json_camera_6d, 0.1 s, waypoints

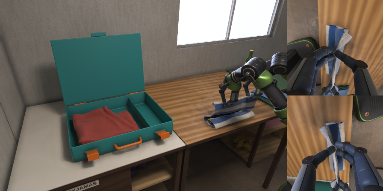R 567 2 1024, -5 82 57, 39 54 -74, 0, tips 0 -8 142, 12 8 144, -12 8 144. L 415 34 966, -4 82 58, -39 -54 74, 0, tips 0 7 142, 12 -7 144, -12 -7 144. Base. Camera 620, -1 -89 -46
{"right": {"position": [0.567, 0.002, 1.024], "rotation": [0.920, -0.187, 0.345, 0.389, 0.544, -0.743], "gripper": 0.000, "thumb": [0.000, -0.008, 0.142], "index": [0.012, 0.008, 0.144], "middle": [-0.012, 0.008, 0.144]}, "left": {"position": [0.415, 0.034, 0.966], "rotation": [-0.919, 0.193, -0.344, -0.392, -0.544, 0.742], "gripper": 0.000, "thumb": [0.000, 0.007, 0.142], "index": [0.012, -0.007, 0.144], "middle": [-0.012, -0.007, 0.144]}, "base": [0.000, 0.000, 0.000]}

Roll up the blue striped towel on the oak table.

{"right": {"position": [0.574, 0.015, 1.013], "rotation": [0.920, -0.187, 0.345, 0.389, 0.544, -0.743], "gripper": 0.000, "thumb": [0.000, 0.008, 0.134], "index": [0.012, -0.004, 0.139], "middle": [-0.012, -0.006, 0.138]}, "left": {"position": [0.420, 0.047, 0.956], "rotation": [-0.919, 0.190, -0.346, -0.393, -0.531, 0.751], "gripper": 0.000, "thumb": [0.000, -0.009, 0.134], "index": [0.012, 0.006, 0.139], "middle": [-0.012, 0.006, 0.138]}, "base": [-0.001, 0.000, 0.000]}
